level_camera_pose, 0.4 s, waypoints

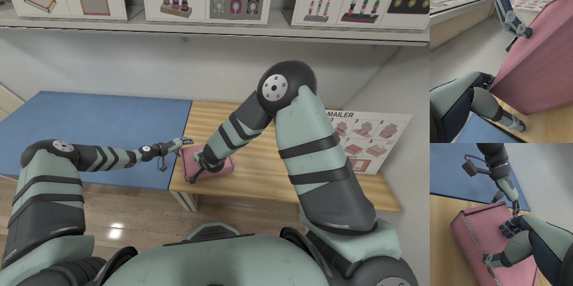R -64 588 287, 0 100 -1, -52 1 85, 58, tips 13 5 104, 18 78 105, 3 72 105, -10 74 102. L -155 637 405, 36 89 29, -69 46 -55, 81, tips 12 11 103, 18 -89 104, 3 -90 105, -11 -90 102. Base. Head -6 55. Camera 675, 0 82 57, 100 0 0
R484647322500600499448501585058t500500500i500500500m500500500r500500500 L461659351536589529431546445081t500500500i500500500m500500500r500500500 B500500500 E500500

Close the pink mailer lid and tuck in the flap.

R484645321501600497448503585047t500507501i500493501m500495501r500495500 L459654352536589529431546445078t500494502i500505502m500507500r500507500
